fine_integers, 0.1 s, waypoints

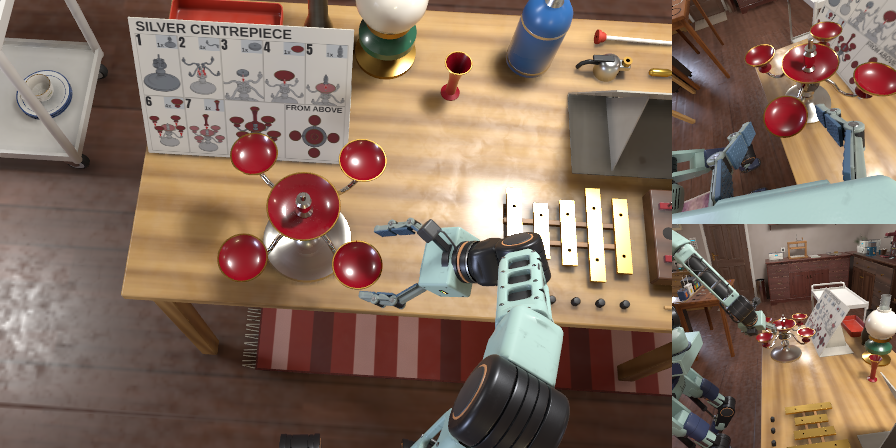R 435 6 220, 16 70 -69, 98 -17 5, 104. Base. Camera 69 57 1381, 35 2 -94, 7 -100 1
43488,595,21990,-19140,-16484,-8649,10439,0,0,0

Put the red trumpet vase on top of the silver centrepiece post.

43621,515,22097,-19054,-16414,-8672,10440,14,-48,-1
